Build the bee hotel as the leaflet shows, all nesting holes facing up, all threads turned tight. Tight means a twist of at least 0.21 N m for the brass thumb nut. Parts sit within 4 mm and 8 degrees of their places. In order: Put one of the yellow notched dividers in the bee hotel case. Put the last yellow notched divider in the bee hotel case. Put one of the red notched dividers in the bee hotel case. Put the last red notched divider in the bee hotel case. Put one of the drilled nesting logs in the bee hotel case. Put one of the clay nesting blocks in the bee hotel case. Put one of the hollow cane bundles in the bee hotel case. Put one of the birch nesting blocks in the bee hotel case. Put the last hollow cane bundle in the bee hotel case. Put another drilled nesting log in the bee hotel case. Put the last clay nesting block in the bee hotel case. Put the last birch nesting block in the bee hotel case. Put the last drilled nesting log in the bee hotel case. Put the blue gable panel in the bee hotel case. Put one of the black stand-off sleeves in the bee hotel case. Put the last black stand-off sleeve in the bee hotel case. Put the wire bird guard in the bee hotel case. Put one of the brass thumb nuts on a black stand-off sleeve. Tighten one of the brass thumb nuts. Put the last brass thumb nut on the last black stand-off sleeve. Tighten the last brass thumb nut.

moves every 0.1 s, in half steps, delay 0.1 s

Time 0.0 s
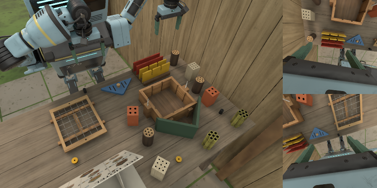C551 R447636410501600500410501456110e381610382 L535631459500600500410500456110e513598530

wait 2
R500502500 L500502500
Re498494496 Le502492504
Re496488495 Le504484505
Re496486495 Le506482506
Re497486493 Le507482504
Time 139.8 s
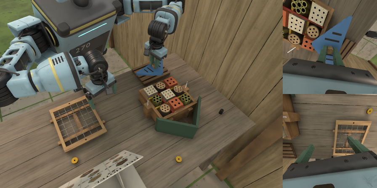C551 R463666374500600500432500427110e392612344 L523667435499600500430499571021e550617506

L529482499
hold
hold
hold
B504501496
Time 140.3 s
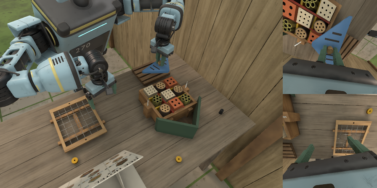C551 R463666374500600500432500427110e392612344 L528664435500600500428500570021e550616508

B515503486
B529505472
B543507459
B552508450
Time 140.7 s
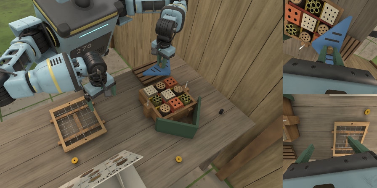C551 R463665370501600500429500430110e391612342 L530663427501600499431501573021e556616499

L502502497502500501500 B556508446
B553507448
B546506455
B535505466
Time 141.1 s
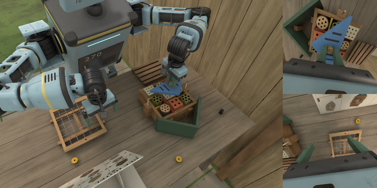C551 R465666348500600500419500442110e388612333 L540664395500600500443500582021e576616462

B520504480
hold
hold
L497496505
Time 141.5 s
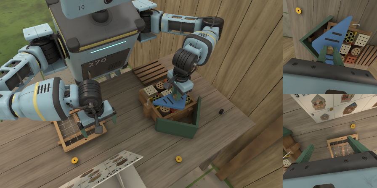C551 R464666338500600500415500448110e387612329 L543664380500600501449499586021e583616445

hold
hold
hold
hold
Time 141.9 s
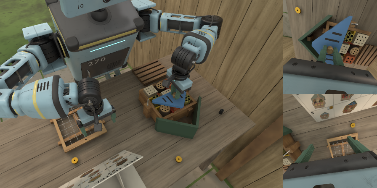C551 R463666340500600500415500448110e387612330 L542664381500600500449500586021e582616446

hold
hold
L517514487
L538530474
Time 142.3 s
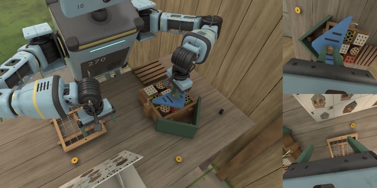C551 R463666340500600500415500448110e387612330 L542664381500600500449500586021e582616446

L553544465499500502500
L559546459499498502500
L553540465499498502500
L538530474
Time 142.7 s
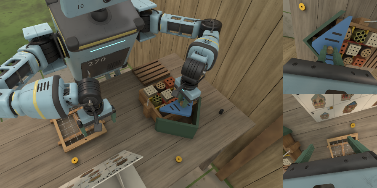C551 R463666340500600500415500448110e387612330 L552672374499600500449499586021e583621445

L519516486
hold
hold
hold
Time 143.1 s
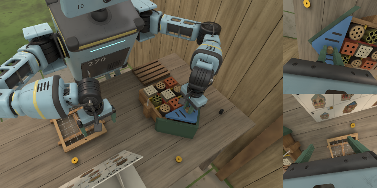C551 R463666340500600500415500448110e387612330 L558677370499600499449500586021e582623443

hold
L503510502502500501500
L505522503
L503526502
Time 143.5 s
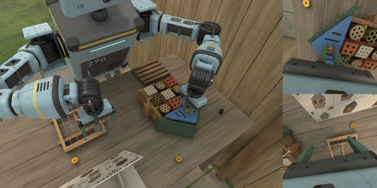C551 R463666340500600500415500448110e387612330 L558678371498600500449499586021e582624444

L500522500e500504500
L500530500e500506500
L500536500
L500534500
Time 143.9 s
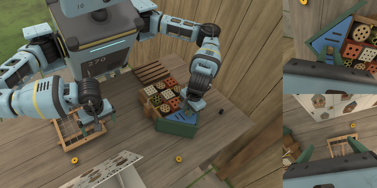C551 R463666340500600500415500448110e387612330 L558685371499600500448499586021e582626444

L500524500
hold
L500502500
hold
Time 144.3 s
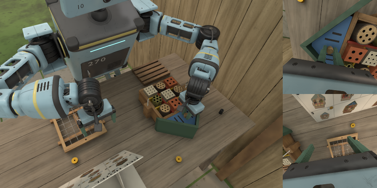C551 R463666340500600500415500448110e387612330 L558689371499600500448499586021e582628444

hold
L498500499500500500513
hold
L500500500
hold
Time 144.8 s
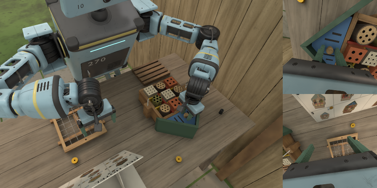C551 R463666340500600500415500448110e387612330 L558689371499600500448499586034e582628443

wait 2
L500476500
L504450500500500500503
L528444497500494500500
L558456494500486500500
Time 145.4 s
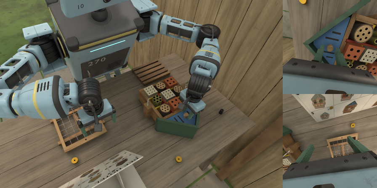C551 R463666340500600500415500448110e387612330 L559684371499600500448499586037e582626444

L582472493500482500500e504484509
L598490495500482500503e504490509
L602508503500482500500e505502510
L598522517500482500500e508510517
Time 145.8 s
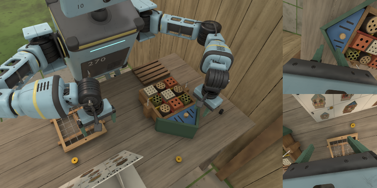C551 R463666340500600500415500448110e387612330 L575677369498600500439499579040e583623446

L590536530500482500500
L584542539500480500504
L576550548501480498500
L571552552499482497500
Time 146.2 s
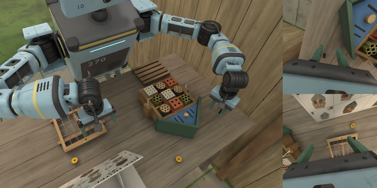C551 R463666340500600500415500448110e387612330 L595684375498600500428498569044e585627451

L566554556500484500500
L559554556500484500500e508514540
L546546548500488500500
L533532535500492500503
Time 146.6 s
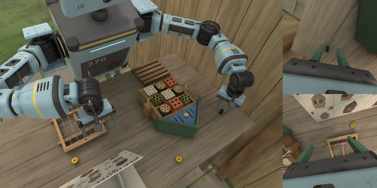C551 R463666340500600500415500448110e387612330 L610696387498600500419499559044e588631460

L517518518500494500500
hold
hold
hold
